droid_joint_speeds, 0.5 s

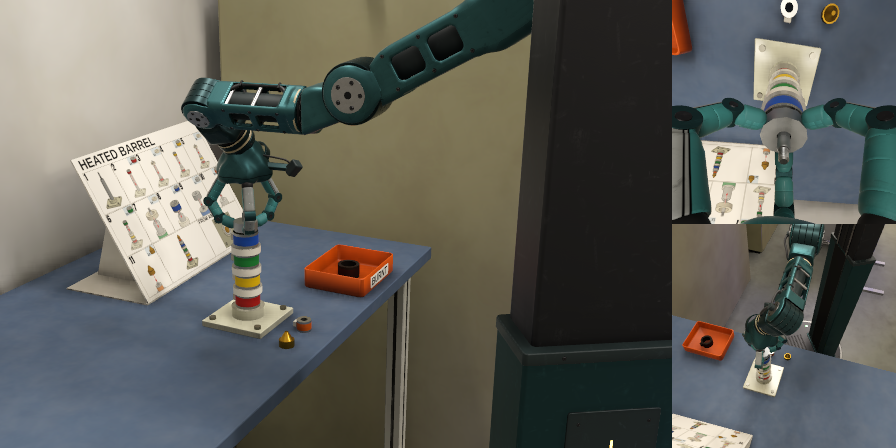R joints -61 52 37 -37 -105 -70, 393 423 172, 0 0 -100, -58 81 0, 37, tips 0 -27 136, 23 13 136, -23 13 136. Torso joints 840. Base. Camera -1011 436 652, 94 -11 -32, -12 -99 0

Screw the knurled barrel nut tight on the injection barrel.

[-0.02, -0.42, 0.86, -0.06, 0.44, -1.24, 0.71, 0.000, -0.005, 0.000, 0.004, 0.003, 0.001, -0.006, 0.003, 0.002, 0.000, 0.000, 0.000, 0.000]
